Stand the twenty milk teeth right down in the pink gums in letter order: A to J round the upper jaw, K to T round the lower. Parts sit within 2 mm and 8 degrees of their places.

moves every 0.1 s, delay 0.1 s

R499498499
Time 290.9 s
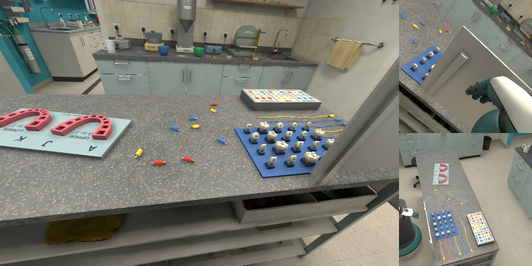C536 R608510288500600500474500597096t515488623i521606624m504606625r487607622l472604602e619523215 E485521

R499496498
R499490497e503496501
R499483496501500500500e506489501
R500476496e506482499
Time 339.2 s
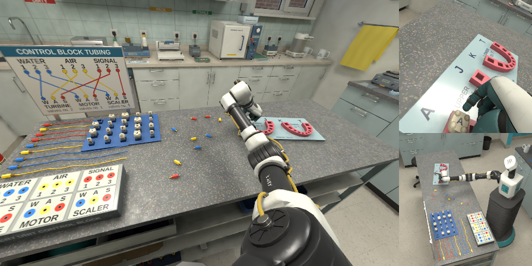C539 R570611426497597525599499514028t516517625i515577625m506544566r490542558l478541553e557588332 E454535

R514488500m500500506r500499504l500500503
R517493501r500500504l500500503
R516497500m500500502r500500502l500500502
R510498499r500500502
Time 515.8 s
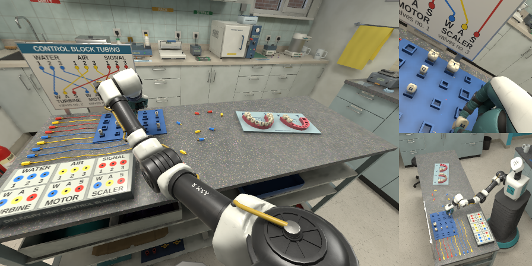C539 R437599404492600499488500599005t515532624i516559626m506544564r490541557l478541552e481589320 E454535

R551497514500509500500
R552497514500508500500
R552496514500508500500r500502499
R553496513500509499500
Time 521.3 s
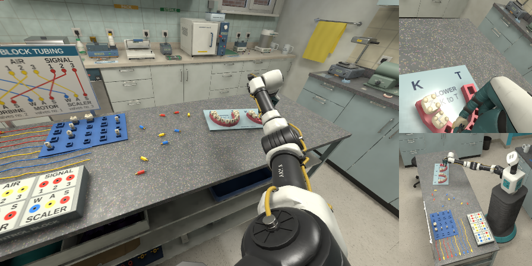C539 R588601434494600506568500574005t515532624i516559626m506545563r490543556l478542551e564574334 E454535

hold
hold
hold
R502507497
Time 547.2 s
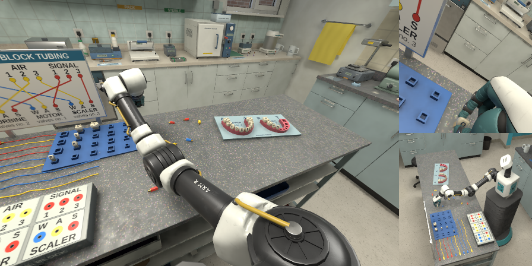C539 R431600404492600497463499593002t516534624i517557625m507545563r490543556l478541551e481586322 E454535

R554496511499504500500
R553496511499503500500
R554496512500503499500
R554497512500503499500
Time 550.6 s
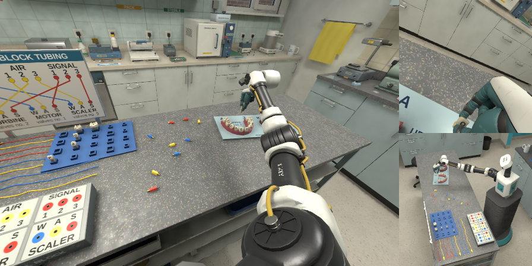C539 R563601437491600499491500600002t516534624i516558625m507545563r490543556l478541551e563574335 E454535

B497499498
B487496490
B475493481
B465490474
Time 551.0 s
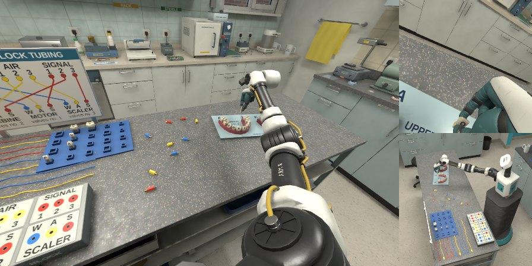C539 R564602436492600499491500600002t516534624i516558625m507545563r490543556l478541551e563573335 E454535

B459488470
B460489470
B466491474
Rt500515495 B476493481
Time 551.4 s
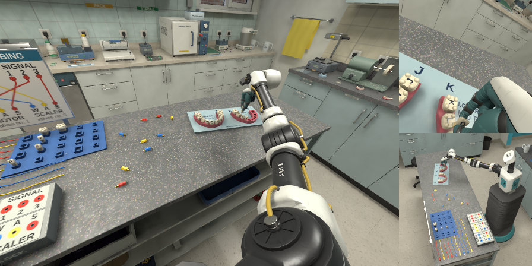C539 R563601437491600500491500600002t516534624i516558625m507545563r490543556l478541551e559573337 E454535

hold
hold
hold
hold
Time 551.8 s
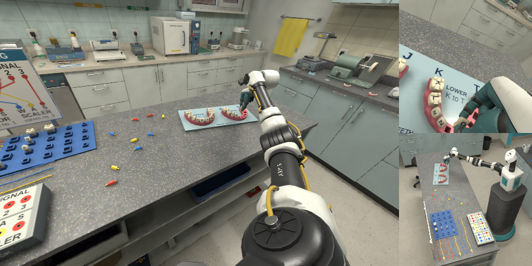C539 R562601437491600499491500600002t515534624i516558625m507545563r490543556l478541551e562574335 E454535

hold
hold
hold
hold
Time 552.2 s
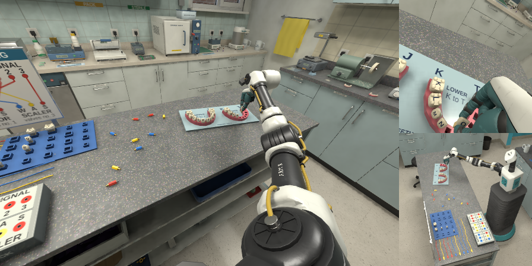C539 R563601437491600499491500600002t515534624i516558625m507545563r490543556l478541551e563573335 E454535

hold
R500508497
R501516497
R502513497
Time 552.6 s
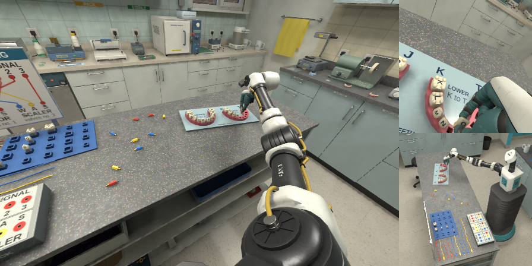C539 R563604437492600499491500600002t515534624i516558625m507545563r490543556l478541551e564574334 E454535

R501506497
R500501497
R499499497
hold
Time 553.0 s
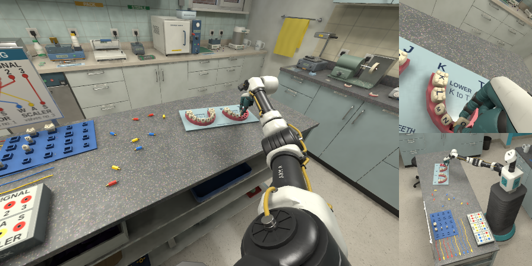C539 R563608437491600499491500600002t515534624i516558625m507545563r490543556l478541551e564575334 E454535

hold
hold
R500500497
R500503497
R500504497
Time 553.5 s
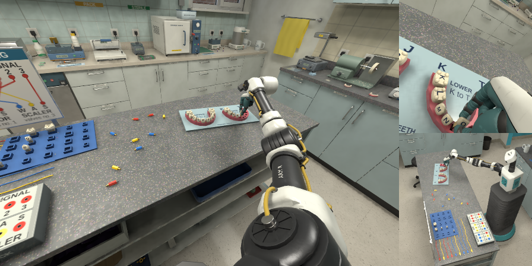C539 R563608437491600499491500600002t515534624i516558625m507545563r490543556l478541551e564575334 E454535

R500504497
R500504497
R500504497
R500503497
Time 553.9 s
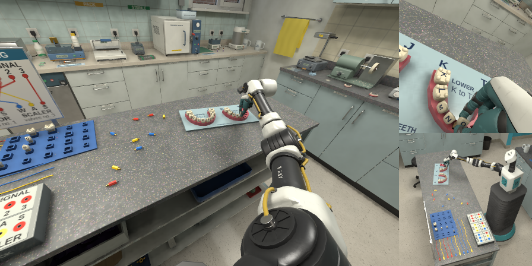C539 R563611437491600499491500600002t515534624i516558625m507545563r490543556l478541551e564576334 E454535

R500503497
R500504497
R499504497
R499504497
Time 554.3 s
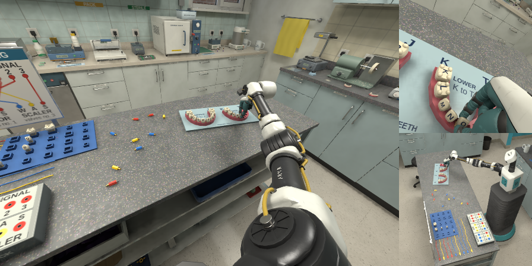C539 R563613437491600499491500600002t515534624i516558625m507545563r490543556l478541551e564577333 E454535

R499503497
R500501497
R500498497
hold
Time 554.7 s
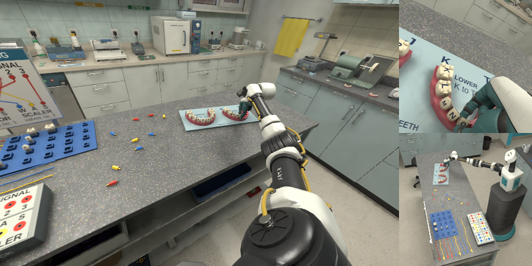C539 R563615437491600500491500600002t515534624i516558625m507545563r490543556l478541551e564578333 E454535

hold
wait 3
Rt501512496i502488496
R500497497t500505499i501496499
R500494497t500499500i500501500
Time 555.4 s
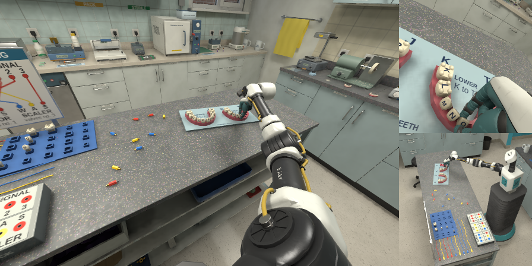C539 R563614437491600499491500600002t515534624i516558625m507545563r490543556l478541551e565578333 E454535

R500491497t500497500i500503500
R498485497t500495500i499505500
R496480496t500487500i499514500m500501503r500498503l500499503
R488480495t500490500i499512500m500500505r500498507
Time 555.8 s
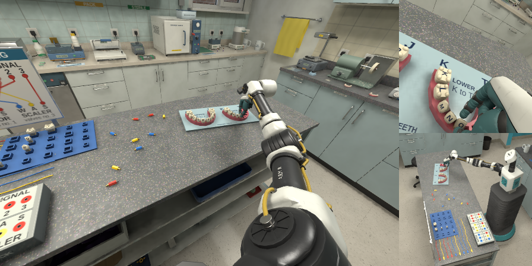C539 R563610437491600499491500600008t515530624i516562626m507545563r490543556l478541551e564577333 E454535

R480482493500500499500i500508500m500499508r500500505
R468486491m499498508r500500503l501498503
R458490490500499499500m499499505r500500502l501498503
R450494488500499498500l501499503
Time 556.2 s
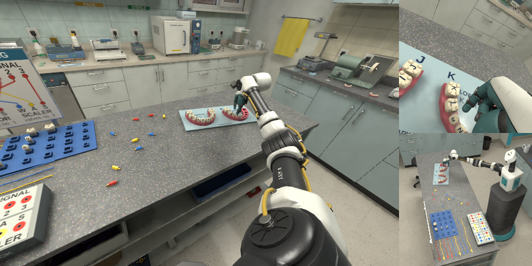C539 R552604435493600499491500600021t515521624i515572626m506543572r490541562l479539555e565577333 E454535

R446496488m500500502r500500502
R445496488500500499500r500500502l500500502
R446497487500499498500
R445497486l500500502
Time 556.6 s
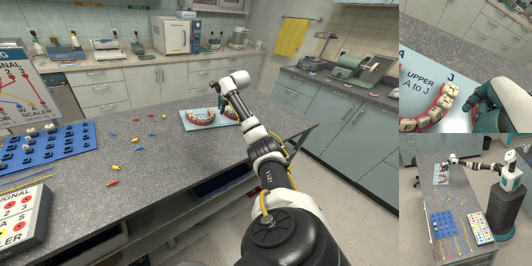C539 R529603430495600500490500600021t515521624i515572626m506543574r490541564l479539558e556585334 E454535

R446497486500499498500r500499501
R446498485
R447498485501499498500
R447499484
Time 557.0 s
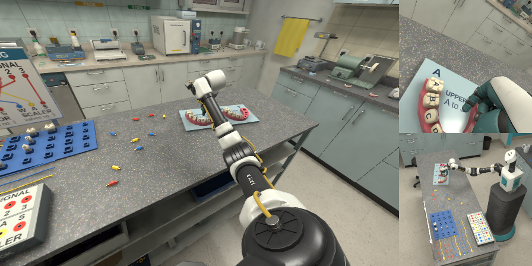C539 R506603425498600500489500599021t515521624i515572626m506543574r490540566l479539560e537593335 E454535

R446499483500500498500
R447499483500500498500
R447499482500499498500
R448500481500499498500
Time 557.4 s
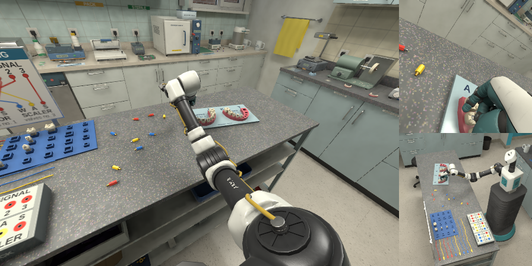C539 R483603418501600500488500599021t515521624i515572626m506543574r490540566l479539560e516597332 E454535

R448500480500499498500
R449501479
R449501479501499498500
R450501478
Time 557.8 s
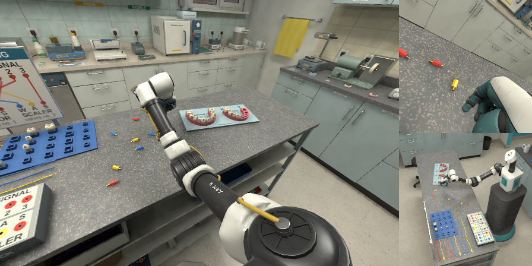C539 R460604410503600500487500599021t515521624i515572626m506543574r490540566l479539560e496596326 E454535

R449501477500500498500
R450501477500500498500
R450502477501499499500
R454502479501499499500
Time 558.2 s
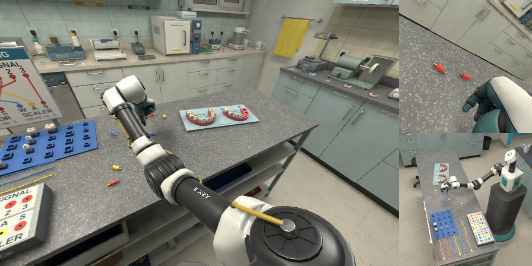C539 R436605399507600501486500599021t515521624i515572626m506543574r490540566l479539560e477591315 E454535

R459501480
R467500483500500499500
R475500487
R485500492
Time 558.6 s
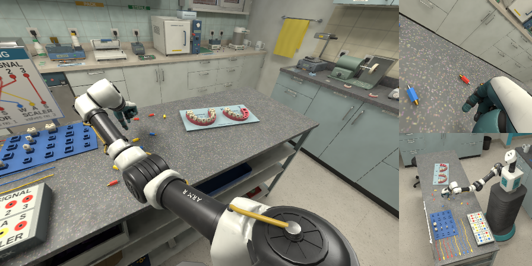C539 R422606393509600501486500599021t515521624i515572626m506543574r490540566l479539560e471586311 E454535

R492500495501499500500
R496499497
R499498497500500500500
hold
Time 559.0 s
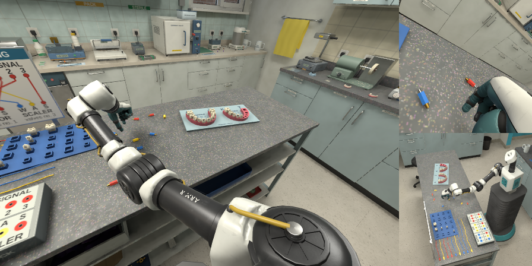C539 R418607392509600502485500599021t515521624i515572626m506543574r490540566l479539560e468584309 E454535

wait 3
R501499500
hold
R501498500
hold
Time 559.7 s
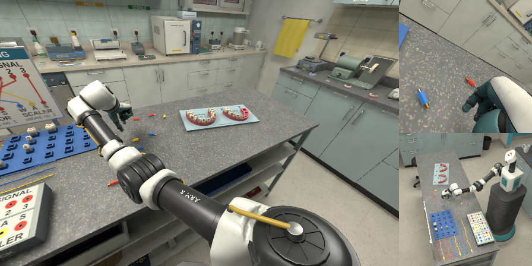C539 R419607392509600501485500599021t515521624i515572626m506543574r490540566l479539560e468584309 E454535

hold
hold
B502502504
B506506515
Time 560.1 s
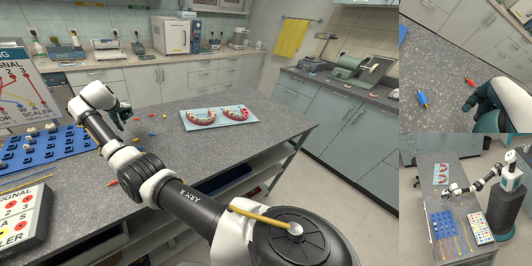C539 R419607392509600501485500599021t515521624i515572626m506543574r490540566l479539560e468584310 E454535

B513512531
B519519547
B524524558
B527527565
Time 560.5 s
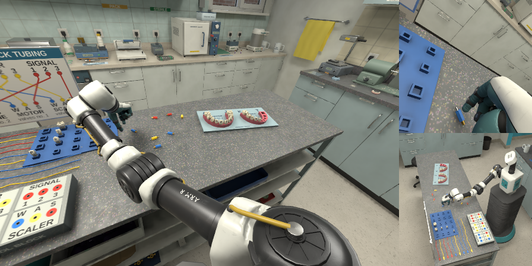C539 R418607392508600501485500599021t515521624i515572626m506543574r490540566l479539560e470583310 E454535

B527529568
B526527566
B524524560
B519520549
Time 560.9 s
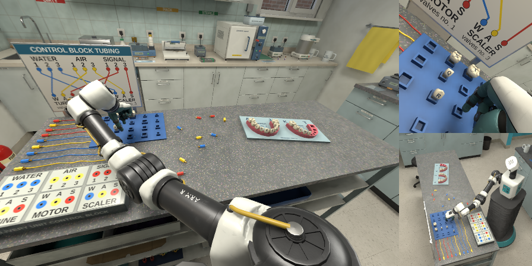C539 R419607392509600501485500599021t515521624i515572626m506543574r490540566l479539560e473584310 E454535

B514514534
B507507518
hold
hold
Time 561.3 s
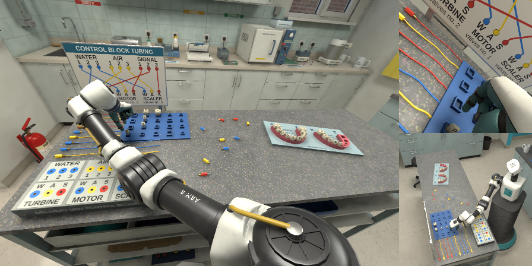C539 R420607392509600501486500599021t515521624i515572626m506543574r490540566l479539560e470584309 E454535

hold
hold
hold
hold
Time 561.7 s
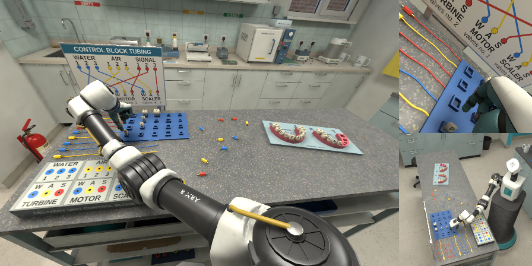C539 R419607392509600501485500599021t515521624i515572626m506543574r490540566l479539560e468584310 E454535

hold
hold
hold
Rt500501500i500498500
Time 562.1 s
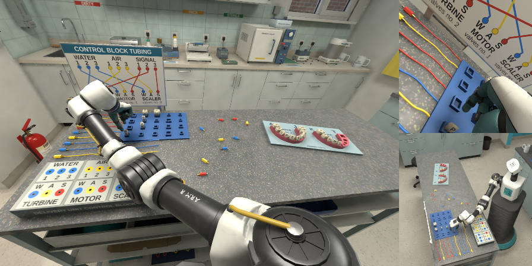C539 R419607392509600501485500599021t515521624i515572626m506543574r490540566l479539560e468584310 E454535

R502502499t500505500i500494500
R504506499
R503513499t500505500i500494500
R501517499t500504500i500494500
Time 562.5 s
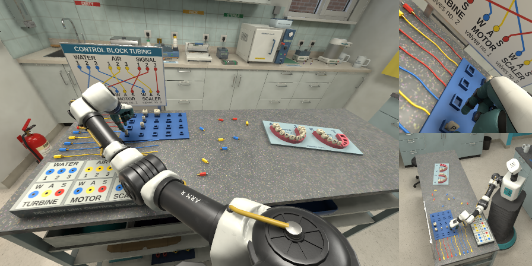C539 R420609392509600501485500599015t515525624i516567626m506543574r490540566l479539560e469585310 E454535

R500515499t500504500i500494500
R500509498t500504500i500493500
R500503498t500504500i501493500
Rt500504500i501493500
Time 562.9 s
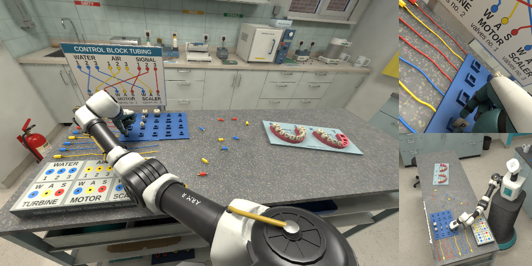C539 R420616392509600501486500599007t515530624i516560626m506543574r490540566l479539560e470588309 E454535

Rt500504500i501493500
Rt500503499i500495498
Rt500509497i501490496m500500498r500500499l500500498
Rt501515495i502485493m500500497r500500497l501500497
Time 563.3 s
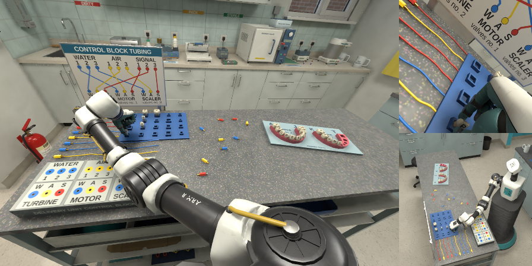C539 R420616392509600501485500599003t515531625i516556626m506543574r490540566l479539559e470588309 E454535

Rt502517495i503485494m500500497
R500492498i503484494m500500497r500500497l501501497
R501484498m500500497r500500497
R502475499m500500497l500500498
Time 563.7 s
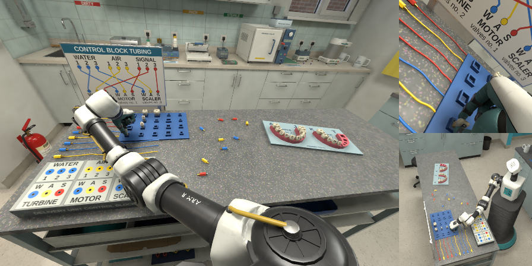C539 R420614392509600501485500599002t515533624i517556626m506543571r490540562l479539556e470588309 E454535

R504471500m500500497r500500497l500500498
R509472502
R516476505500499500500t502516495m500500497r500501497l500501498
R527483511500498500500
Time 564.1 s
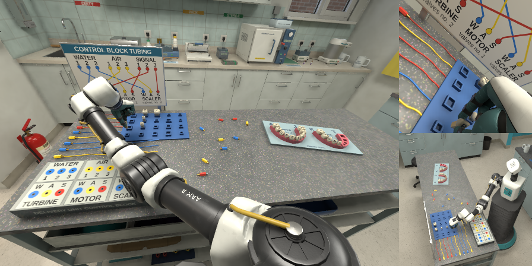C539 R422603393509600501485500599002t515532624i517556626m506543567r490540559l479540554e469584311 E454535

R537489515500498500500m500500497l500501498
R545493518500497500500r499501498
R548495519500496500500
R550496519500496500500m500501498l500501499
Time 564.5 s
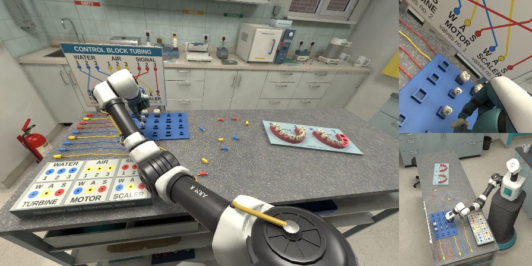C539 R439599401508600502481500598002t515532624i517556626m506544564r490541557l479541552e477588316 E454535

R550496518500496499500
R550496518500497499500m500501499r500502499
R550497518500497500500
R551497517500496500500
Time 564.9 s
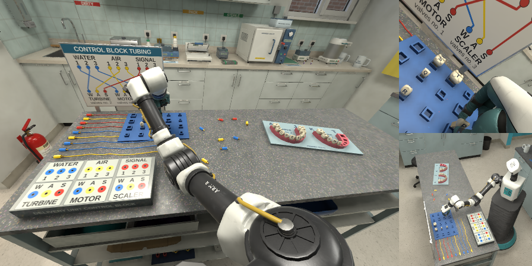C539 R461599410509600502476500597002t515532624i517556626m506545563r490542556l478542551e492593325 E454535

R552497517500496500500
R552497516500496500500
R552497515500496500500
R552498513500497500500
